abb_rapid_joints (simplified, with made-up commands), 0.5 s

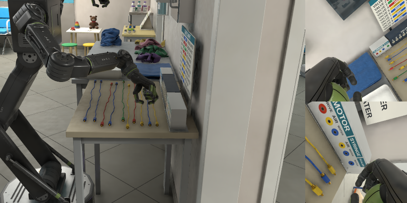R joints 47 50 -61 102 16 -84 38, 528 -347 97, -1 -54 -84, 100 -1 -1, 6, tips 18 32 106, 18 62 108, 6 43 75, -10 40 66, -21 39 60. L joints 74 102 -25 132 105 -92 36, 283 360 426, 0 0 -100, -100 0 0, 5, tips 18 -32 106, 18 -62 108, 6 -43 74, -10 -40 66, -21 -39 60. Torso joints 467. Base. Camera 469 -1667 597, 6 94 -34, 100 -5 3
T_ROB_R: MoveAbsJ [47.0,49.6,-61.3,101.8,15.7,-83.6,37.6], v10, fine, tool0;
T_ROB_R: g_MoveTo 5.5;
T_ROB_R: Set_thumb [17.6,32.1,106.3];
T_ROB_R: Set_index [18.0,61.8,108.1];
T_ROB_R: Set_middle [6.2,43.4,74.5];
T_ROB_R: Set_ring [-9.6,39.9,66.2];
T_ROB_R: Set_little [-21.2,39.1,59.7];
T_ROB_L: MoveAbsJ [73.6,101.9,-24.9,131.9,105.3,-92.5,36.2], v10, fine, tool0;
T_ROB_L: g_MoveTo 5.4;
T_ROB_L: Set_thumb [17.5,-32.2,106.2];
T_ROB_L: Set_index [18.3,-61.8,107.9];
T_ROB_L: Set_middle [6.2,-43.5,74.5];
T_ROB_L: Set_ring [-9.7,-40.1,66.2];
T_ROB_L: Set_little [-21.2,-39.1,59.6];
Set_torso [466.6];
Set_base [0.0,0.0,0.0];

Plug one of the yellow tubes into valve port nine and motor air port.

T_ROB_R: MoveAbsJ [47.0,49.1,-61.4,100.6,15.4,-82.9,37.5], v10, fine, tool0;
T_ROB_R: g_MoveTo 5.7;
T_ROB_R: Set_thumb [17.5,32.5,106.6];
T_ROB_R: Set_index [18.0,61.9,108.1];
T_ROB_R: Set_middle [6.1,43.4,74.6];
T_ROB_R: Set_ring [-9.7,39.9,66.2];
T_ROB_R: Set_little [-20.9,39.4,59.5];
T_ROB_L: MoveAbsJ [73.8,90.8,-29.5,134.1,93.7,-96.3,41.9], v100, fine, tool0;
T_ROB_L: g_MoveTo 5.6;
T_ROB_L: Set_thumb [17.6,-32.0,106.3];
T_ROB_L: Set_index [18.2,-62.0,108.0];
T_ROB_L: Set_middle [6.2,-43.5,74.6];
T_ROB_L: Set_ring [-9.7,-40.1,66.6];
T_ROB_L: Set_little [-20.9,-39.2,59.3];
Set_base [-0.1,-0.2,0.0];
